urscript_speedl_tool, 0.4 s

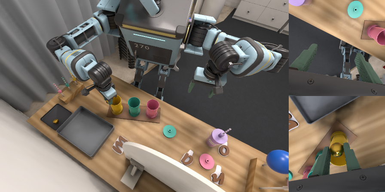R -161 651 391, -1 100 -1, -70 0 71, 28. L 267 523 365, 0 100 0, -96 0 28, 80. Base. Camera 814, 3 84 54, 100 -4 0

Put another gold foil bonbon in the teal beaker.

speedl(in_tool([-0.170, -0.139, -0.002, 0.01, 0.03, 0.00]), a=5) # right
rq_move(196) # right
speedl(in_tool([0.000, 0.000, 0.000, 0.00, 0.00, 0.00]), a=5) # left
rq_move(70) # left
set_base([0.000, 0.000, 0.000])
